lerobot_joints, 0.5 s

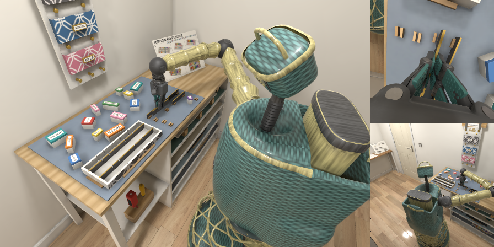R joints 122 66 71 127 106 91 -15, 560 -292 92, 1 0 -100, 96 -27 1, 3. Torso joints 436. Base. Camera 195 574 768, 18 -73 -66, -96 -27 3
{"j1.pos": 122.4, "j2.pos": 66.3, "j3.pos": 71.1, "j4.pos": 127.1, "j5.pos": 106.3, "j6.pos": 91.0, "j7.pos": -15.3, "grip.pos": 3, "t1.pos": 436.5, "forward.pos": 0.0, "left.pos": 0.0, "turn_left.pos": 0.0}

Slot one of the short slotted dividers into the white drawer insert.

{"j1.pos": 122.6, "j2.pos": 53.4, "j3.pos": 71.3, "j4.pos": 123.8, "j5.pos": 110.3, "j6.pos": 86.4, "j7.pos": 14.3, "grip.pos": 0, "t1.pos": 436.3, "forward.pos": 0.0, "left.pos": 0.0, "turn_left.pos": 0.0}
